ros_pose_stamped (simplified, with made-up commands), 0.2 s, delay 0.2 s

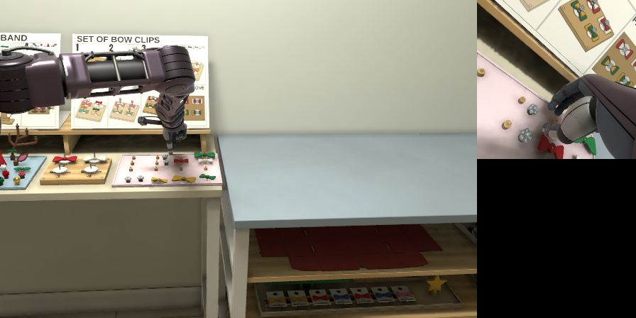R 603 -218 49, 11 4 -99, 94 33 12, 19, tips 13 23 104, 20 55 105, 6 55 105, -8 34 55, -18 33 50. Base. Camera -618 -817 578, 88 28 -38, 31 -95 3
pose: {position: {x: 0.6031, y: -0.2176, z: 0.0491}, orientation: {x: 0.578, y: 0.814, z: 0.047, w: 0.035}}
gripper: {position: 0.0188}
thumb: {thumb_x: 0.0129, thumb_y: 0.0235, thumb_z: 0.1044}
index: {index_x: 0.0203, index_y: 0.0547, index_z: 0.1052}
middle: {middle_x: 0.0056, middle_y: 0.0551, middle_z: 0.1055}
ring: {ring_x: -0.0082, ring_y: 0.0340, ring_z: 0.0551}
little: {little_x: -0.0180, little_y: 0.0326, little_z: 0.0503}
base: {forward: 0.0000, left: 0.0000, turn_left: 0.000}

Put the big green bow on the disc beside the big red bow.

pose: {position: {x: 0.6251, y: -0.2536, z: 0.0479}, orientation: {x: 0.572, y: 0.817, z: 0.057, w: 0.041}}
thumb: {thumb_x: 0.0128, thumb_y: 0.0227, thumb_z: 0.1043}
middle: {middle_x: 0.0056, middle_y: 0.0555, middle_z: 0.1056}
ring: {ring_x: -0.0082, ring_y: 0.0340, ring_z: 0.0547}
little: {little_x: -0.0178, little_y: 0.0327, little_z: 0.0505}
